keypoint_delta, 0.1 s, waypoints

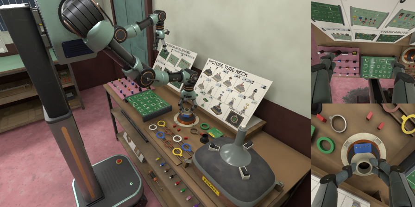R 169 674 915, 0 100 0, -95 0 32, 29, tips 0 -22 145, 12 22 146, -12 24 147. L 17 422 1330, 0 100 0, 53 0 -85, 126, tips 0 75 145, 12 -74 147, -12 -74 147. Base. Camera 760, -2 56 83, 100 4 0

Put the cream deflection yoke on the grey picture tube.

R500466496486500504515500495t500518493i500484495m500484496 L500500500500499499500500499 B500499500
